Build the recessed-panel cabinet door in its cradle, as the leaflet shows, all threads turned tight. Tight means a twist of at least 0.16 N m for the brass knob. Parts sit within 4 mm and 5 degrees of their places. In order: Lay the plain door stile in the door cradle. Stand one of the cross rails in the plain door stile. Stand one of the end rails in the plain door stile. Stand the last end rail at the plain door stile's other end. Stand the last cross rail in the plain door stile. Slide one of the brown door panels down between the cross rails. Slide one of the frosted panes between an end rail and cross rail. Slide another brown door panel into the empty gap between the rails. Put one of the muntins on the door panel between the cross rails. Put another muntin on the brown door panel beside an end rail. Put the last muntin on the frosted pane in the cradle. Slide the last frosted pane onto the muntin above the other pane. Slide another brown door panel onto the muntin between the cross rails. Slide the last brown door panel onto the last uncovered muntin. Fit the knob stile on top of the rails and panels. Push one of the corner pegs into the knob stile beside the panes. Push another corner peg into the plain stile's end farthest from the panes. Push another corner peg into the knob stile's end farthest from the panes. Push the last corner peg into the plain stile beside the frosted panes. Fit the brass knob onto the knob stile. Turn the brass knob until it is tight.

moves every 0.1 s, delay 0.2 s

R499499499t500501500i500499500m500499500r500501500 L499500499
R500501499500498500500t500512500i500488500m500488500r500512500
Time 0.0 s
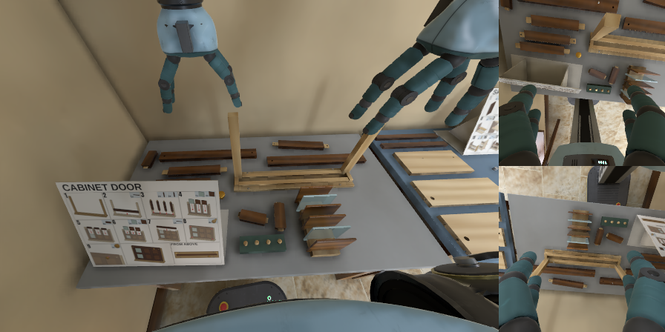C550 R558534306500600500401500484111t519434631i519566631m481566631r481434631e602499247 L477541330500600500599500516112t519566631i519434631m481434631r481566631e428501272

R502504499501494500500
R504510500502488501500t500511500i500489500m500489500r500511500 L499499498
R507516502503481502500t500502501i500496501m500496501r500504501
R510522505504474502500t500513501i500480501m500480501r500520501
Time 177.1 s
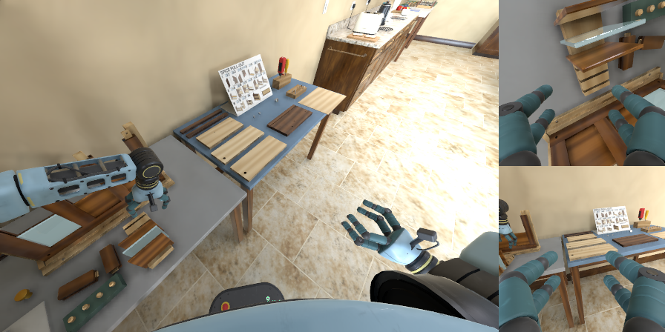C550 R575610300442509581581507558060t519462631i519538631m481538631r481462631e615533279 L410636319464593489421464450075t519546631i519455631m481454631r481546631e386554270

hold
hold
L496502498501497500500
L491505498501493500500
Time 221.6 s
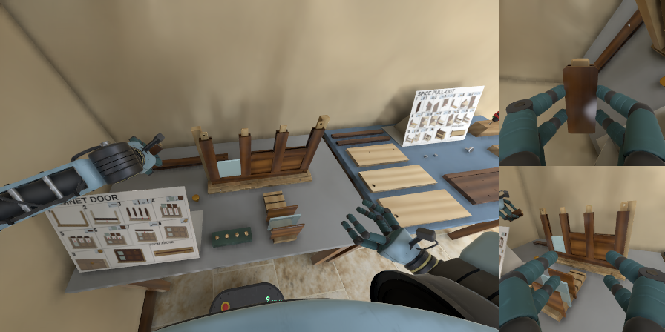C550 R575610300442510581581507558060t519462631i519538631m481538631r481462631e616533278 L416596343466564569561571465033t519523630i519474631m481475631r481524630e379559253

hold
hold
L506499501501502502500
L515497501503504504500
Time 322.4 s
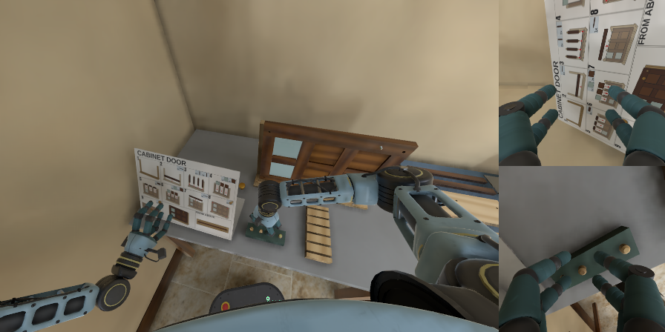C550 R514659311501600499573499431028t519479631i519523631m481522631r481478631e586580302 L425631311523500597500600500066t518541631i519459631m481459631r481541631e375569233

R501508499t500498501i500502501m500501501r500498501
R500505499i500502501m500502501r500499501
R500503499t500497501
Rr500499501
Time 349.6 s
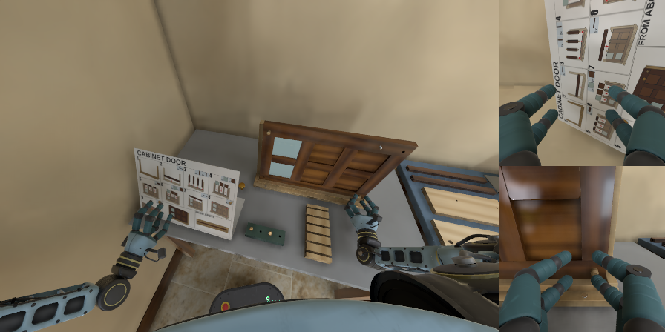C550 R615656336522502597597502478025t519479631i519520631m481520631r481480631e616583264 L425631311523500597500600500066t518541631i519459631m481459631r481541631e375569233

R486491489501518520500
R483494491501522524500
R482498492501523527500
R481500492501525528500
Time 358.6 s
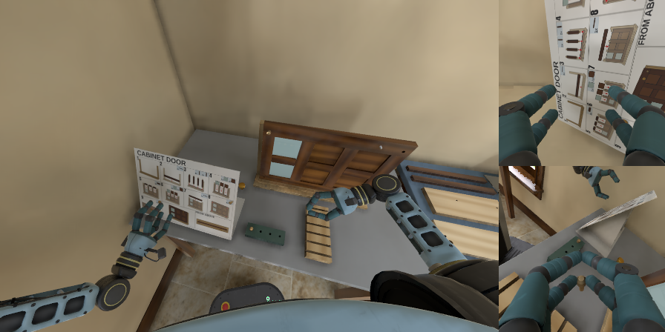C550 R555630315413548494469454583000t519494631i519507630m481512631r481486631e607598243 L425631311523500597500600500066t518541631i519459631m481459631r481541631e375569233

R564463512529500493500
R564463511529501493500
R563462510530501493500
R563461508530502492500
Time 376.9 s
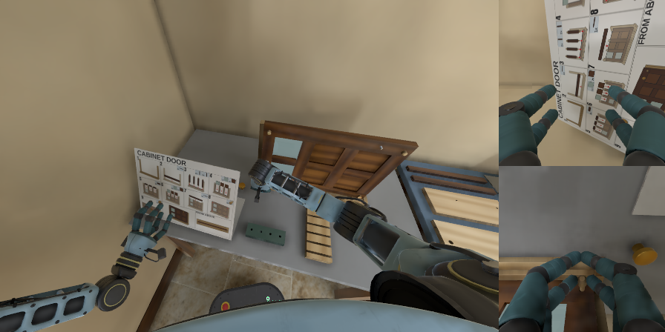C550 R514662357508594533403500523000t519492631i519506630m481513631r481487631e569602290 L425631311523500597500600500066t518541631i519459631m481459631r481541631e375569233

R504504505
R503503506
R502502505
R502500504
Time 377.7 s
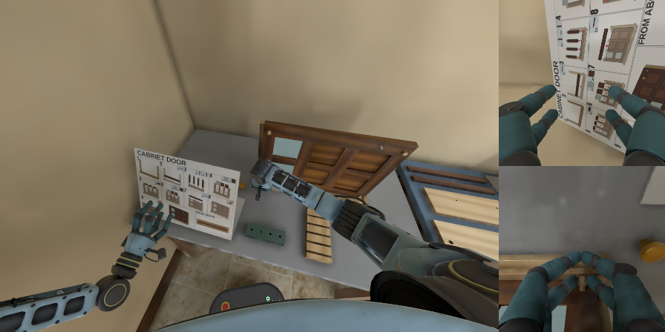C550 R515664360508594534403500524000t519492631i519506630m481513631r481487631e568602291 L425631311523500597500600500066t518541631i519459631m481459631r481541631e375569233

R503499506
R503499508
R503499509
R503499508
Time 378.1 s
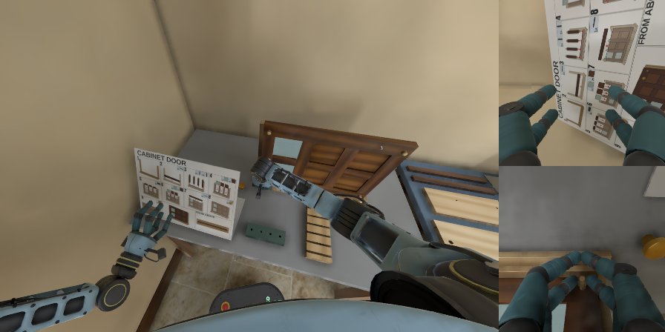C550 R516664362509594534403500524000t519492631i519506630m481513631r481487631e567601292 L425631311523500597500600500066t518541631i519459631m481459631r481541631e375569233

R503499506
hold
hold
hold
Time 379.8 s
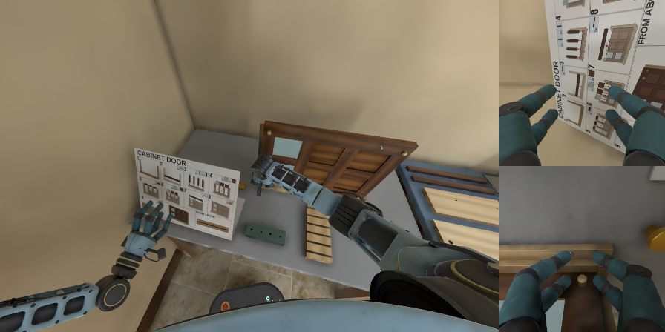C550 R516664365508594534403500524025t519479632i519521631m481524631r481477631e566600293 L425631311523500597500600500066t518541631i519459631m481459631r481541631e375569233

R500500486r500502500
R502499484m500497500
R507500486
R512500490
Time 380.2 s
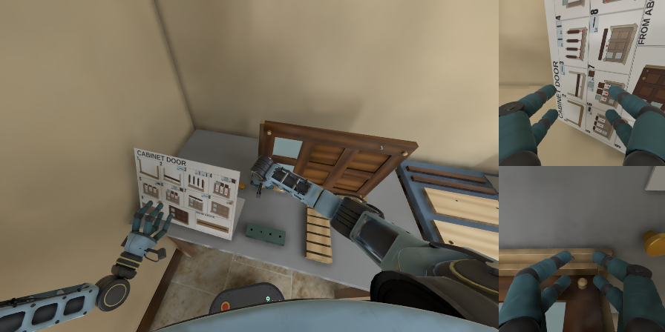C550 R516664362508594534403500524025t519479632i519521631m481523631r481477631e567601292 L425631311523500597500600500066t518541631i519459631m481459631r481541631e375569233

R512501495
R511500499
R507500502
R504500504
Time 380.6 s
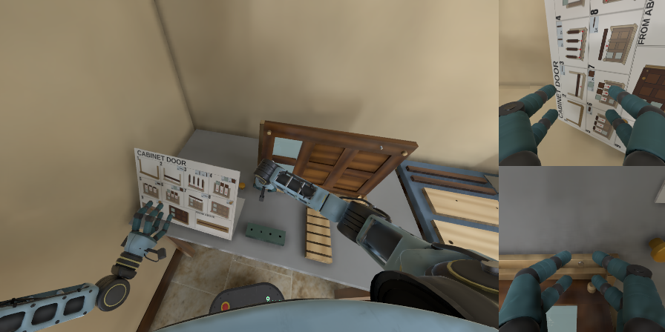C550 R519664359508594534403500524025t519479632i519521631m481521631r481478631e571602290 L425631311523500597500600500066t518541631i519459631m481459631r481541631e375569233

R502500504
R502499503
R502499502
R501499500
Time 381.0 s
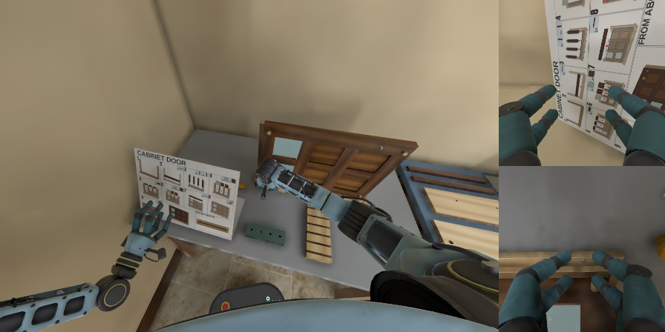C550 R520665360508594534403500524025t519479632i519521631m481521631r481478631e571602290 L425631311523500597500600500066t518541631i519459631m481459631r481541631e375569233

R500499497
R499499493
R498498489
R498496486
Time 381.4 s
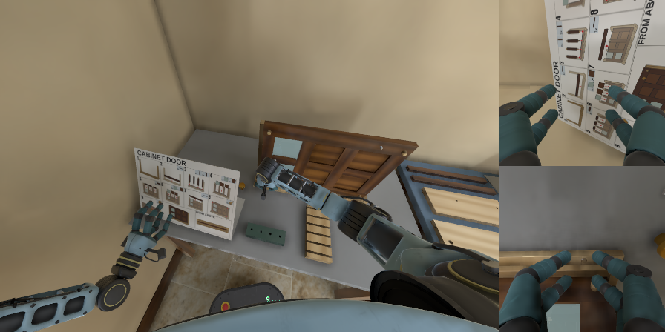C550 R520664360508594534403500524025t519479632i519521631m481521631r481478631e571602290 L425631311523500597500600500066t518541631i519459631m481459631r481541631e375569233

R499496489
R500497493
hold
hold
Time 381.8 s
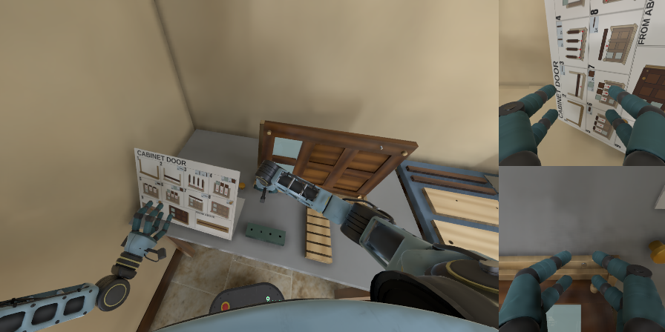C550 R520663357508594534403500524025t519479632i519521631m481521631r481478631e573603289 L425631311523500597500600500066t518541631i519459631m481459631r481541631e375569233

hold
R501495496t500489500i500511500m500511500r500489500 L507499498499504501500t500495500i500505500m500506500r500495500
R502490493t500483500i500517500m500517500r500483500 L514498498499508502500
R507485486r500485500 L525496499498514505500t500495500i500505500
R514481480500500501500t500492499 L536494500497520507500t500495500i500505500m500505500r500495500
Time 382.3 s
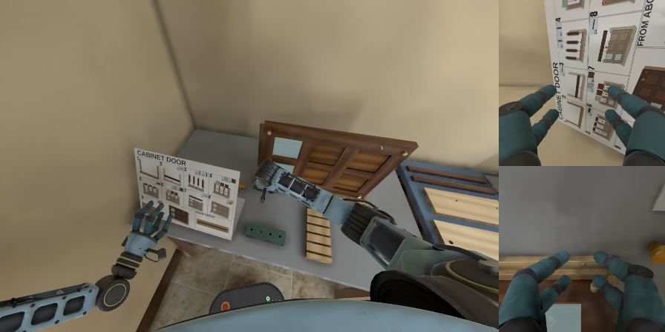C550 R519662356508594534403500524035t519474632i519525631m481525632r481474631e573603289 L426631311525501597500600500062t518539631i519461631m481461631r481539631e375569233

R524479472 L548492501495526510500t500495500i500505500r500495500
R534479466 L558491501494530513500i500506500m500506500r500494500
R543481462 L564489501494533516500t500489498i500517497m500517497r500483497
R548485460 L567488501494533517500t500499500i500501500m500501500r500499500
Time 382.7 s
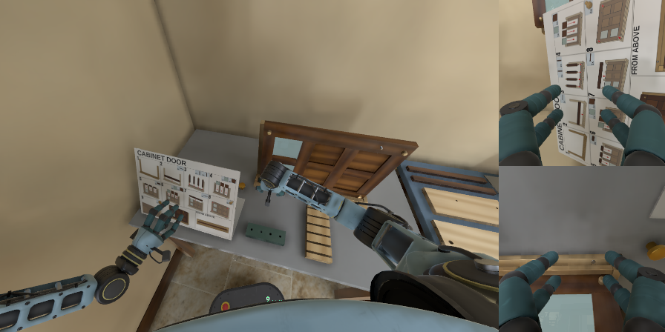C550 R525656349508594534403499524058t519462631i519537631m481537631r481463631e581602286 L439629311547507588491600497050t518533631i519466631m481467631r481534631e375567233

R546490463 L568487500493533519500t500502500i500497500e503493528
R540494468 L569485500493532521500
R531497476 L569484498493531523500
R522498483 L571482495494530524500
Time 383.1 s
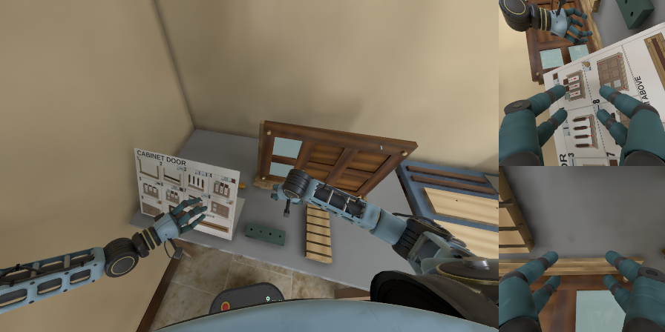C550 R539651337507594534403499524059t519462631i519538631m481538631r481462631e597598277 L462626311573525564470595496044t518531631i519471631m481471630r481530631e375565238

R512499490 L571480490494529525500
L570478488496526525500
L563479486497522524500
L554481486498518522500
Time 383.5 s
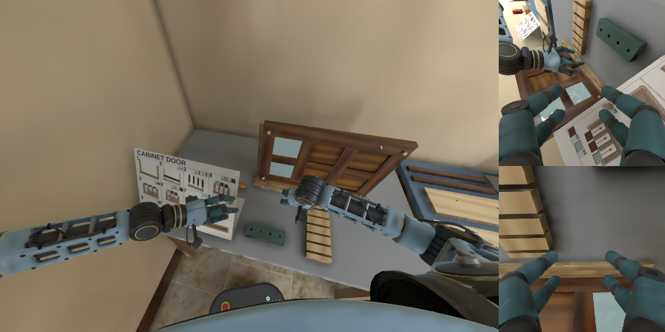C550 R546650331507594534403499524059t519462631i519538631m481538631r481462631e606593271 L486621309579550534445583505047t518532631i519468631m481469631r481532631e379566252

L540485487499513518500
L528489489500509513500
L515493492501505507500
hold
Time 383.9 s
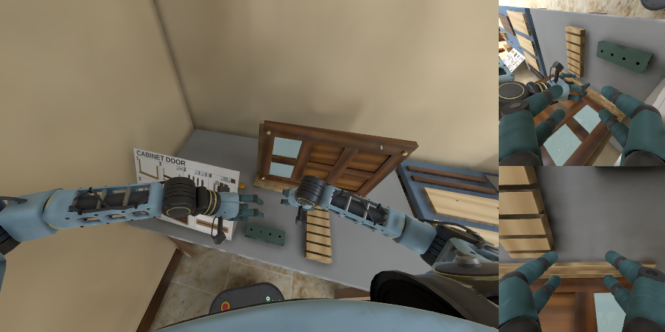C550 R546651331508594534403499524059t519462631i519538631m481538631r481462631e606592271 L503615305570570517428568516048t518532631i519468631m481469631r481532631e391565272

hold
L500499499500500500500
L500500499
hold
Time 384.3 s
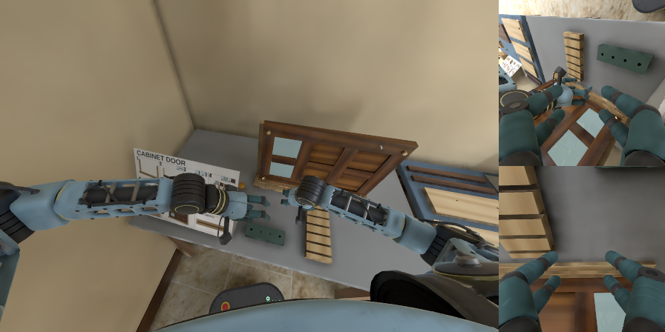C550 R546651331508594534403499524059t519462631i519538631m481538631r481462631e606592271 L505614304567572515426565519048t518532631i519468631m481469631r481532631e395563277

B501501497
B504504489
B509507478
B515511466
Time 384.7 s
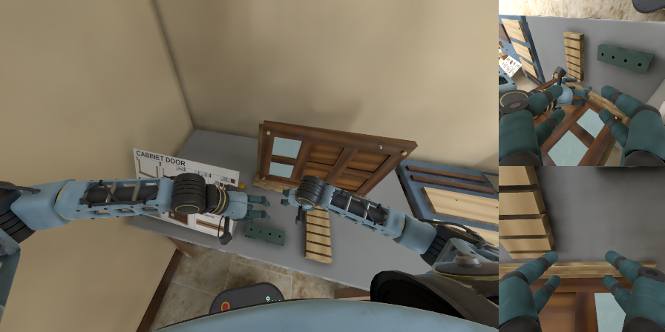C550 R546651331508594534403499524059t519462631i519538631m481538631r481462631e606592272 L505614304567573515426565519048t518532631i519468631m481469631r481532631e395563277

B520515456
B524518446
B527520438
B530522431
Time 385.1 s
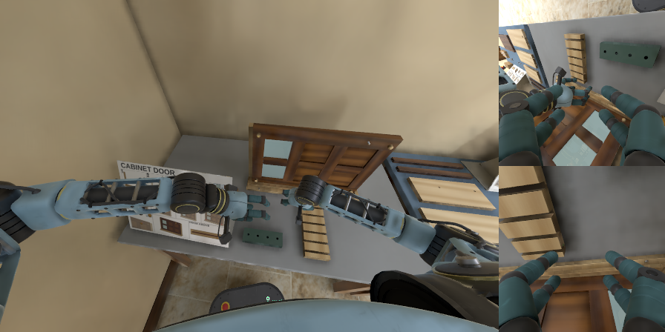C550 R546651331507594534403499524059t519462631i519538631m481538631r481462631e606593273 L505614304567573515426565518048t518532631i519468631m481469631r481532631e395563274

B533524426
B534525422
B535525421
B534524422
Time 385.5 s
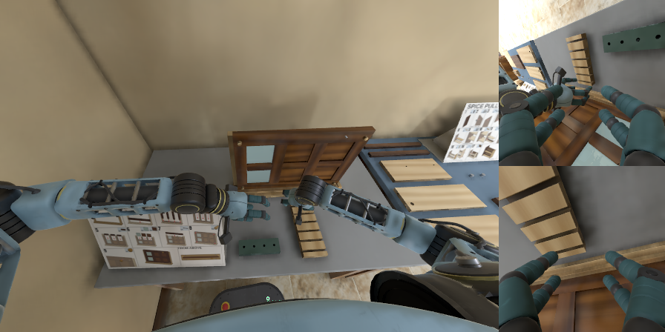C550 R546650331508594534403499524059t519462631i519538631m481538631r481462631e606593273 L505614304567573515426565518048t518532631i519468631m481469631r481532631e395563273

B533524425
B531523429
B529521435
B525518442
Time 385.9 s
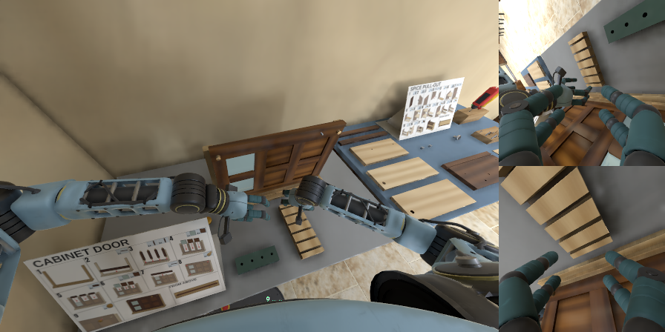C550 R546651331508594534403499524059t519462631i519538631m481538631r481462631e607592272 L506614304567573515426565518048t518532631i519468631m481469631r481532631e396563273

B521516451
B517513461
R501499498 B512509472
B507505484
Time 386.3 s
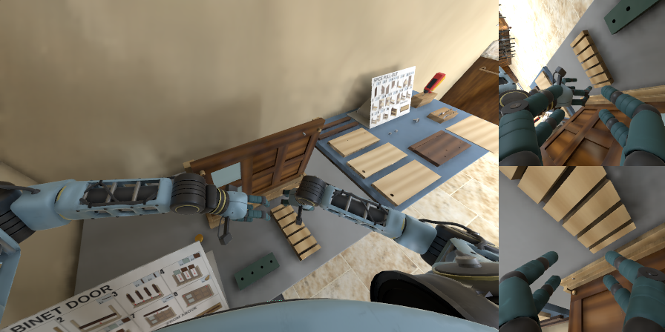C550 R546651331508594534403499524059t519462631i519538631m481538631r481462631e607592271 L506614303567572515426565518048t518532631i519468631m481469631r481532631e396563274

hold
hold
hold
hold
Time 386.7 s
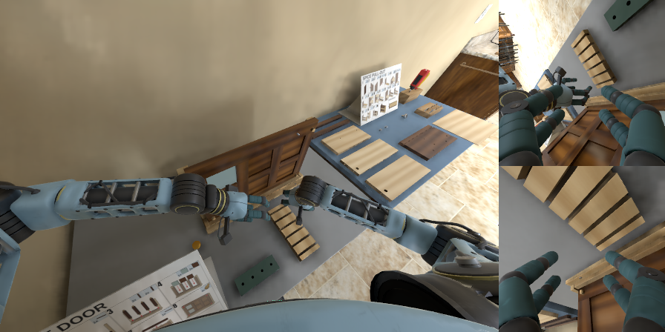C550 R546650331508594534403499524059t519462631i519538631m481538631r481462631e607592270 L506614303567573515426565518048t518532631i519468631m481469631r481532631e395563277

hold
L494504500500499500500
L488509501500497501500
L479519503499495502500
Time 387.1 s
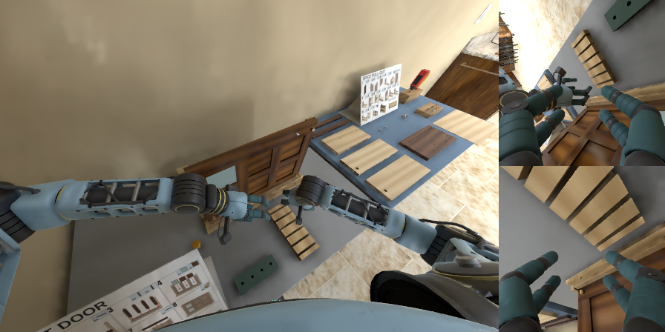C550 R546651331508594534403499524059t519462631i519538631m481538631r481462631e606592271 L505614304567573515426565518048t518532631i519468631m481469631r481532631e395563277

L472527507498492503500
L463536512497489505500
L457541515495486508500
L454543512492483512500
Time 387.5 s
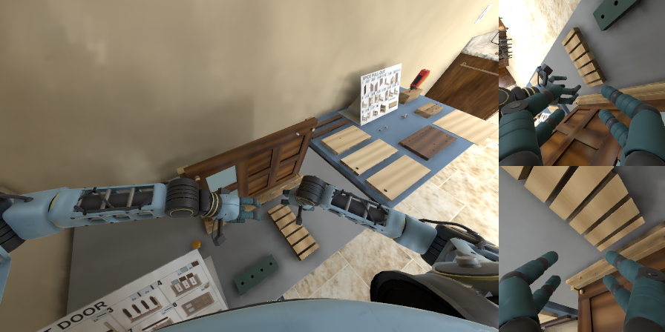C550 R546650331508594534403499524059t519462631i519538631m481538631r481462631e606592271 L498621306564574518424563513048t518532631i519468631m481469631r481532631e392565273

L452541507490482515500
L449537497487482519500
L447533488485483521500e495496495
L444529479484484524500e494492496
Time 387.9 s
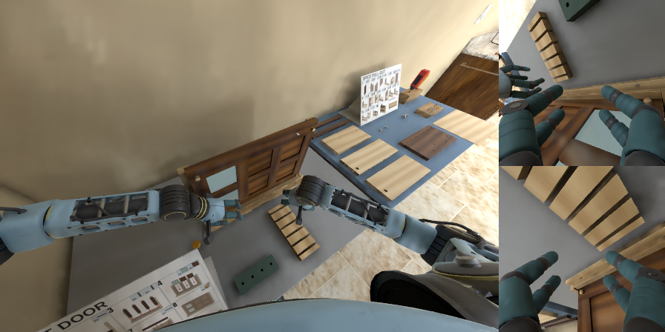C550 R546651331508594534403499524059t519462631i519538631m481538631r481462631e606592271 L482636310550584522415552492048t518532631i519468631m481469631r481532631e388567268

L444525474484485525500
L447523473484486525500
L453522474486488522500
L464522479489491518500
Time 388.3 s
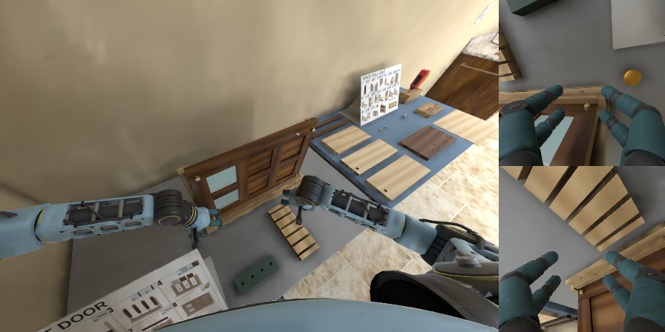C550 R546651331508594534403499524059t519462631i519538631m481538631r481462631e606592271 L463646303522597512409525468048t518532631i519468631m481469631r481532631e386566266

L475521485493494513500
L486518491496496508500
L494513495498498504500
L498508497
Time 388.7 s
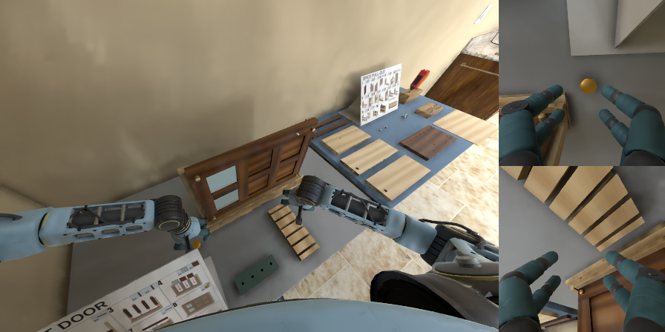C550 R546651331508594534403499524059t519462631i519538631m481538631r481462631e606592271 L451654296502600501410503456048t518532631i519468631m481469631r481532631e386567266

hold
L500501499
hold
hold
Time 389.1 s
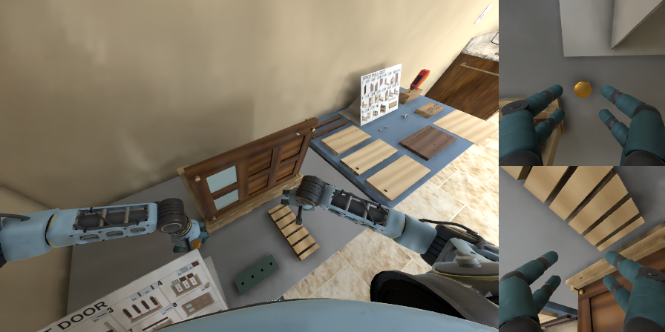C550 R546651331508594534403499524059t519462631i519538631m481538631r481462631e606592271 L450657295500600500411500455048t518532631i519468631m481469631r481532631e387568266

L500502499t500495500i500505500m500504500r500495500
L500505499
L500511499m500505500r500495500
L500516499t500496500i500505500m500504500r500495500
L500520499t500496500i500505500m500504500r500494500
L499522499t500496500i500505500m500504500r500494500
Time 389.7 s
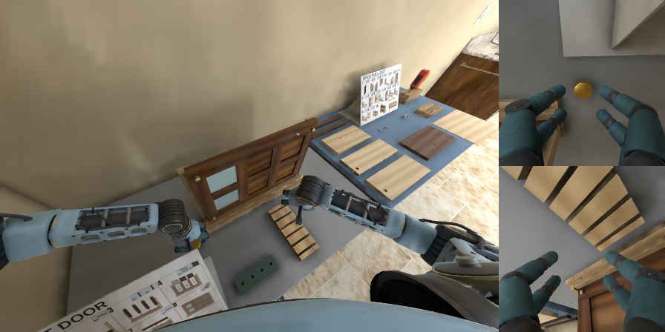C550 R546651331508594534403499524059t519462631i519538631m481538631r481462631e606592271 L450658295500600500411500455039t518528631i519472631m481472631r481528631e388569266

L500519499t500496500i500505500m500504500r500494500
L500515498t500496500i500505500m500504500r500494500
L499509498t500496500i500505500m500504500r500494500
L500505499t500496500i500505500m500504500r500494500
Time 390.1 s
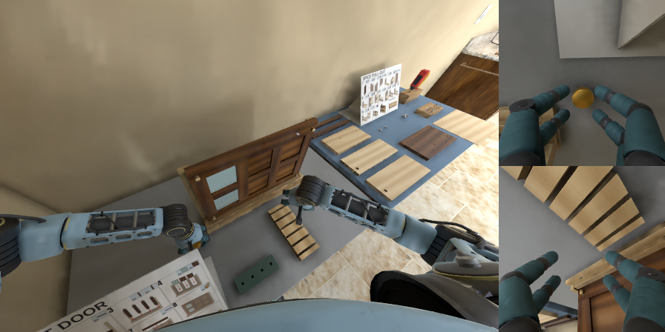C550 R546651331508594534403499524059t519462631i519538631m481538631r481462631e606592271 L450665295500600500410500455029t518523631i519477631m481476631r481522631e389573267

Lt500496500i500505500m500501500r500494500
Lt500496500i500505500m500498500r500494499
Lt500496500i500505500r500494499
Lt500496500i500505500r500495500
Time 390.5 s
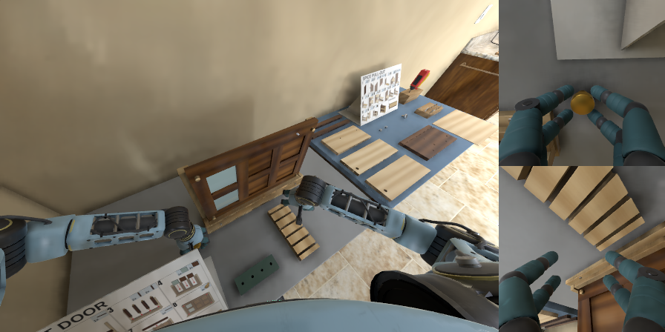C550 R546651331508594534403499524059t519462631i519538631m481538631r481462631e606592271 L450668295500600500410500455019t518518631i519483631m481480631r481515631e390574267

Lt500496500i500499500r500501500
Lt500496500i500499500r500501500
Lt500498499i500506498m500504499r500495498
L500499499t500495498i500515495m500512497r500486495
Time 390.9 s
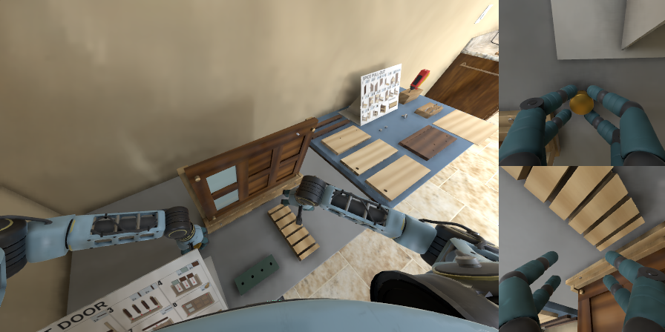C550 R546651331508594534403499524059t519462631i519538631m481538631r481462631e606592271 L450668295500600500411500455011t518514631i519486631m481478631r481511631e390574267

L500497499t500494497i500516494m500514496r500484493
L500492499r500487494
L501484500t500494498i500514494m500508497r500487494e496490501
L504475502502498499500
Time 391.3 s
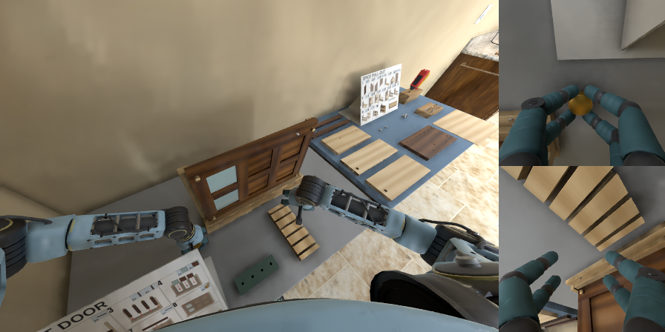C550 R546651331508594534403499524059t519462631i519538631m481538631r481462631e606592271 L450668295500600500411500455004t518510630i519489631m481486629r481507630e390574267

L512466507505496497500i500514494
L522460511509493495500t500494497i500517493m500509497r500485493
L534459518514488492500t500492497i500519492m500511496r500483492
L544460523518485489500t500492496i500520491m500512495r500482491
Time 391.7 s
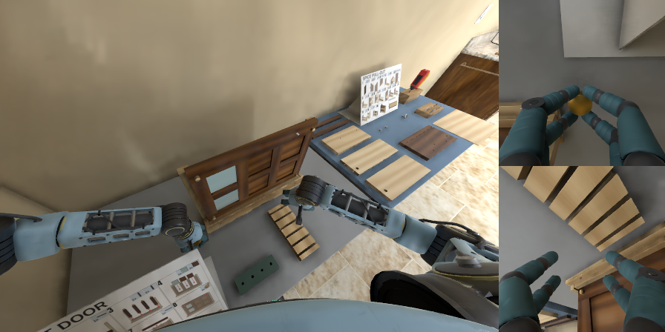C550 R546650331508594534403499524059t519462631i519538631m481538631r481462631e606592271 L451660296501600502411502454003t519508629i519489631m481487628r481507630e388570267

L551462527521482486500
L554464528523480484500t500492496r500481490e517510515
L554464528524478483500e521514516
L552464526524478482500t499493497e524518516
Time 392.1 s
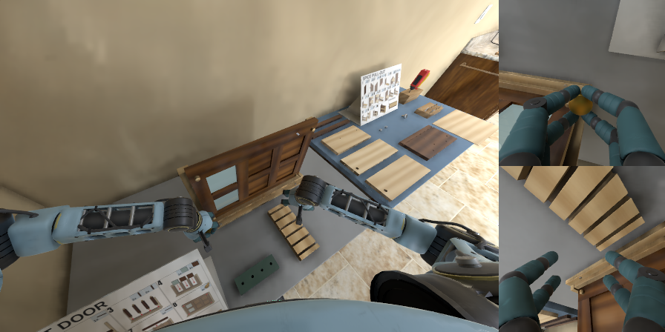C550 R546650331508594534403499524059t519462631i519538631m481538631r481462631e606592271 L464647304510597522421521442000t519507629i519490631m481489628r481507630e390570269

L547463524524478481500e525521513
L540463521524479481500e525522510
L531464518523480482500e522520507
L523467515520483484500
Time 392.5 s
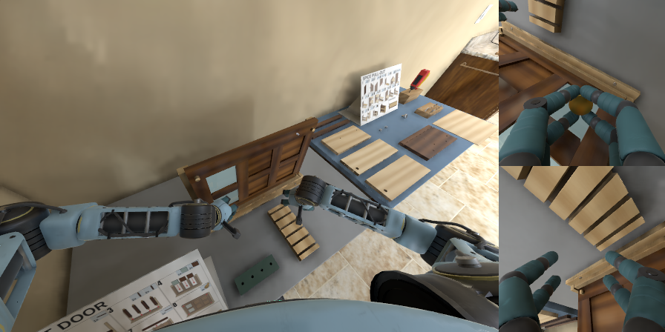C550 R546651331508594534403499524059t519462631i519538631m481538631r481462631e606592271 L482635314518584551444551435000t519505628i519491631m481489628r481507630e398575275

L514474511516487488500
L508481507511491491500
L503489504
L501495501
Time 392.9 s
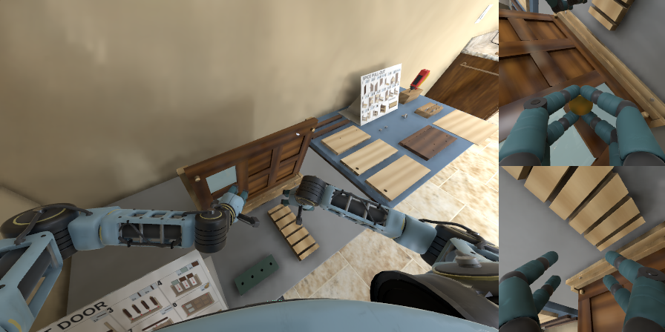C550 R546651331508594534403499524059t519462631i519538631m481538631r481462631e606592271 L491623321519566572469574441000t519505628i519491631m481489628r481507630e404581277

hold
L500499499501500500500
hold
hold
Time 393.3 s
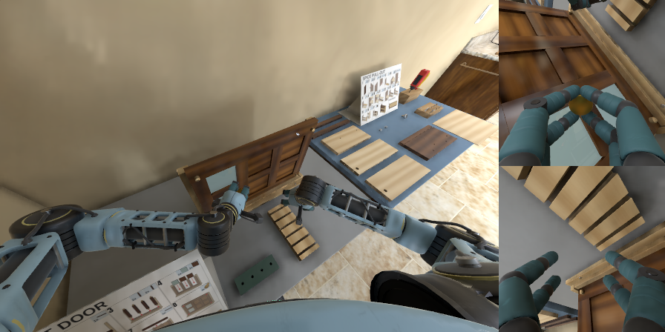C550 R546651331508594534403499524059t519462631i519538631m481538631r481462631e606592271 L492620322519561577475578443000t519505628i519491631m481489628r481507630e405582277

hold
hold
hold
L498500499
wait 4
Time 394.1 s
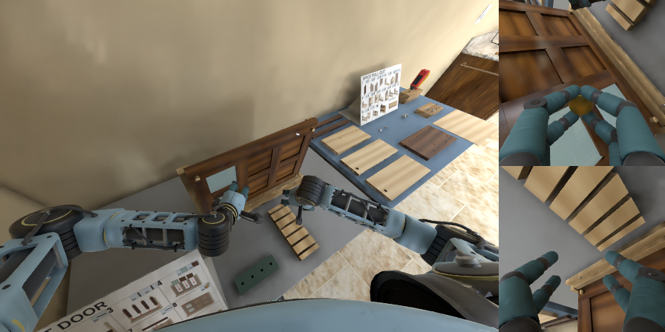C550 R546651331508594534403499524059t519462631i519538631m481538631r481462631e606592271 L492620322519561577475579444000t519505628i519491631m481489628r481507630e405583277

B497493494
B493482484
B488469473
B484459463
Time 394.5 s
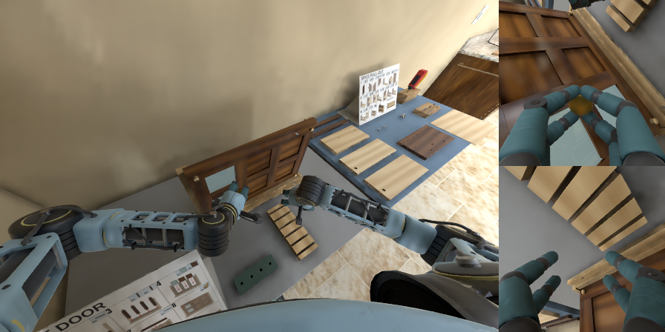C550 R547650331508594534403500524059t519462631i519538631m481538631r481462631e607592271 L492621322519561577475579444000t519505628i519491631m481489628r481507630e406582276

B480450455
B477445451
B476444449
B477445450
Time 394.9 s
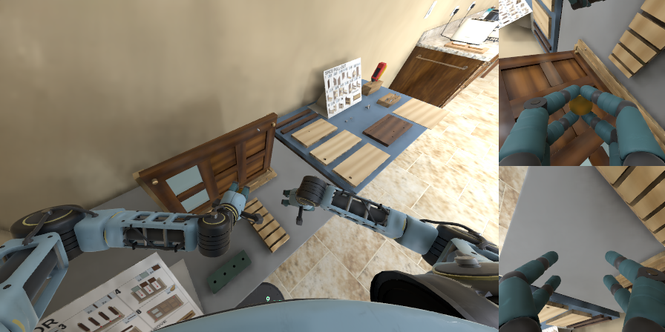C550 R547651331508594534403499524059t519462631i519538631m481538631r481462631e603592273 L492621322519561577475579444000t519505628i519491631m481489628r481507630e402583275

B479449454
B482456461
B487466469
B492478479
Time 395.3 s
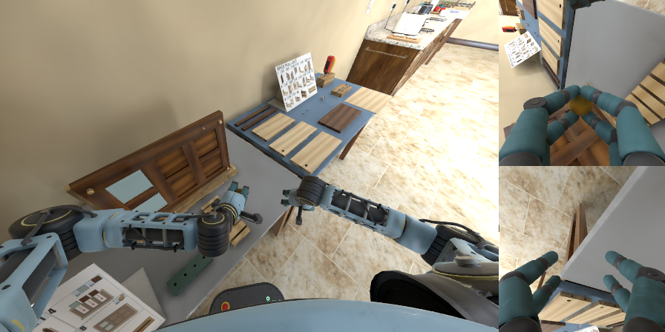C550 R546651331507594534403499524059t519462631i519538631m481538631r481462631e602592273 L491620322519561577474579444000t519505628i519491631m481489628r481507630e401583276

B496491491
hold
hold
hold
